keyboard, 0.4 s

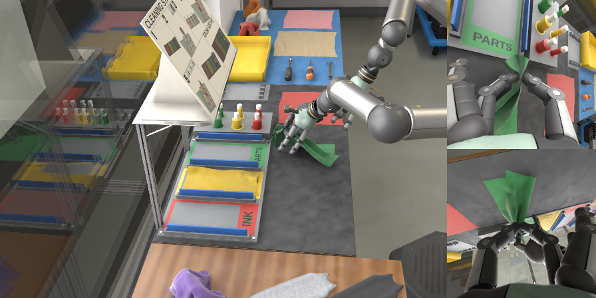R 325 929 1463, -53 84 -10, -15 -21 -97, 0, tips 0 -11 145, 23 90 138, 0 4 146, -23 90 138. L 156 986 1489, -53 70 47, 12 -49 86, 2, tips 0 9 144, 23 -89 139, 0 -11 145, -23 -89 139. Base. Camera 1097, -4 58 81, 100 7 0

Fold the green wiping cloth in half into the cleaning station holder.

R> d3 f38 s11 q1 l5 z32 thumb 0 -15 1 index 0 11 -9 middle 0 23 2 ring 0 13 -9 L> x2
